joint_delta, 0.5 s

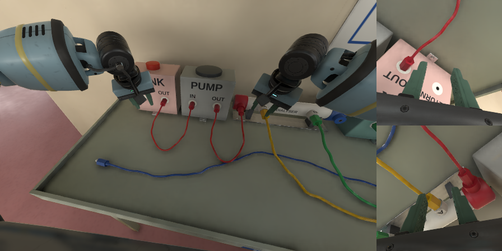R joints 114 39 -79 96 75 -91 86, 588 -200 132, 33 -1 -94, 47 87 16, 39. L joints 132 42 -104 101 -96 75 -97, 577 217 131, 36 1 -93, -37 92 -13, 39. Torso joints 437. Base. Head 6 45. Camera 178 9 441, 70 8 -71, 11 -99 0

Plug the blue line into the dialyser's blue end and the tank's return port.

R487659524550515480491500 L527549489601486566653500 B500500500 E500500
